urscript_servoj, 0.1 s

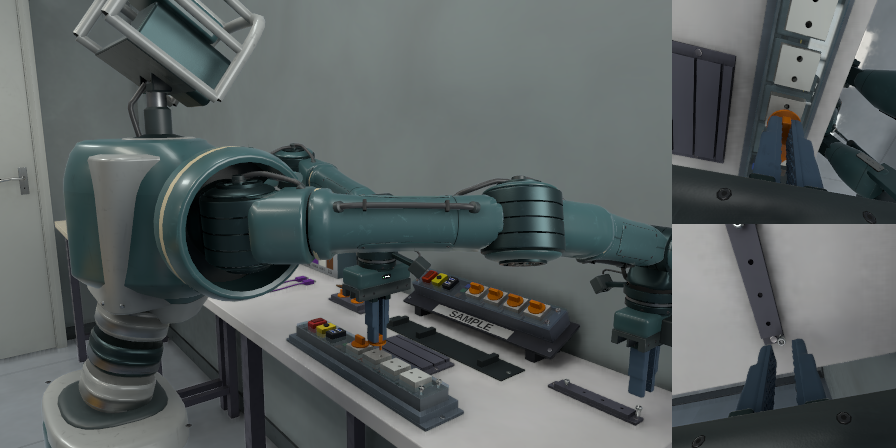R joints 93 45 -113 48 -74 76 -89, 577 -447 905, 0 0 -100, 100 0 0, 17. L joints 95 -8 -100 91 -85 80 8, 335 -125 938, 1 1 -100, -100 0 -1, 7. Torso joints 400. Base. Camera -203 -780 1288, 56 81 -18, 82 -57 -1
servoj([1.6258, 0.7820, -1.9738, 0.8444, -1.2921, 1.3233, -1.5514]) # right
rq_move(216) # right
servoj([1.6641, -0.1323, -1.7429, 1.5895, -1.4867, 1.3929, 0.1379]) # left
rq_move(240) # left
set_torso([0.400])
set_base([0.000, 0.000, 0.0000])

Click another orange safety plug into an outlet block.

servoj([1.6440, -0.1407, -1.7630, 1.5794, -1.5051, 1.3761, 0.1384]) # left
rq_move(255) # left
